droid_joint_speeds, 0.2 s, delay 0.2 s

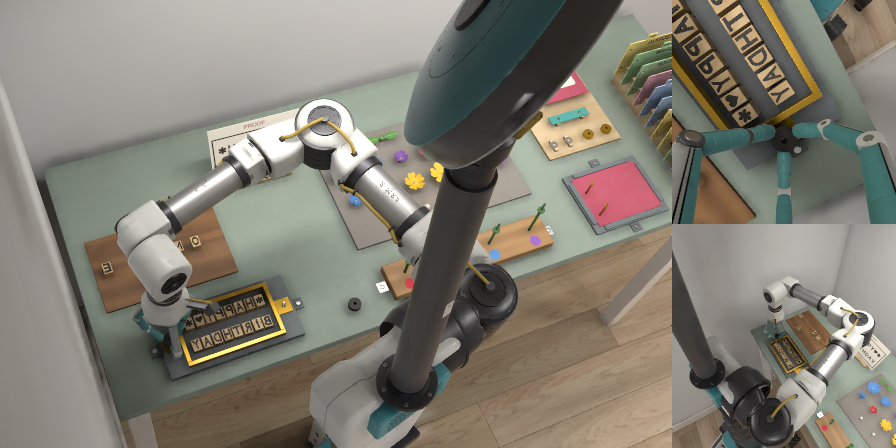R joints 99 2 -98 93 -86 82 168, 392 170 41, 0 0 -100, -23 97 0, 22, tips 0 -17 199, 15 8 199, -15 9 200. Torso joints 288. Base. Camera -190 447 1572, 34 -39 -86, -61 -79 11

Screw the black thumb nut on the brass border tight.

[-0.01, -0.01, 0.04, 0.01, -0.05, 0.06, -2.05, 0.84, 0.000, -0.016, -0.003, 0.011, 0.005, -0.004, -0.010, 0.008, -0.001, 0.000, 0.000, 0.000, 0.00]
